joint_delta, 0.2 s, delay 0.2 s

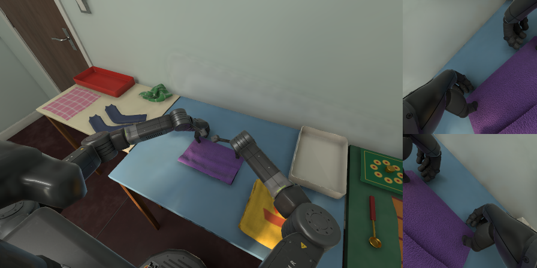R joints 79 25 -83 77 48 -60 50, 633 -87 16, 0 0 -100, 98 18 0, 30, tips 15 25 124, 21 69 125, 4 70 125, -13 70 121, -28 72 109. L joints 70 24 -67 75 43 -64 37, 642 101 17, 0 0 -100, -98 20 0, 30, tips 15 -25 124, 21 -69 125, 4 -69 125, -13 -69 122, -27 -72 110. Torso joints 243. Base. Camera 117 -206 725, 58 34 -74, 45 -89 -5

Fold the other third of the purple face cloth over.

R495497499492498506498501t499499500i500500500m500499500r500500500l500500500 L497496499492498506498501t500501500m500500500r500501500l500501500 B500500500
